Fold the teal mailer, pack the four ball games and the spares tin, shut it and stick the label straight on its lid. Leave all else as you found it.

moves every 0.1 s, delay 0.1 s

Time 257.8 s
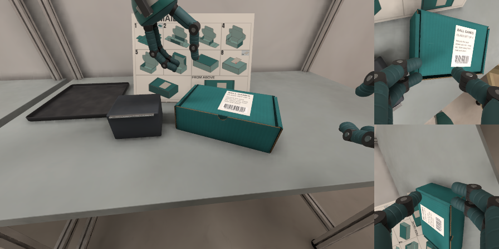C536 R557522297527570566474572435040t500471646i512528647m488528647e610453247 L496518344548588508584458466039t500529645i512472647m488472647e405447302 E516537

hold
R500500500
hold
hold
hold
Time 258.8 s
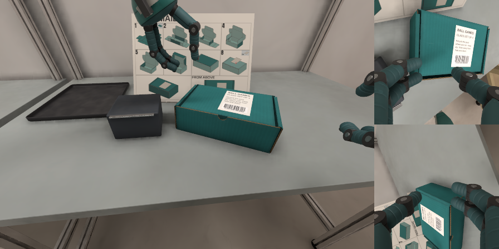C536 R557522297527570566474572435040t500471646i512528647m488528647e610453247 L496518345548588508584458466039t500529645i512472647m488472647e405447302 E516537

done
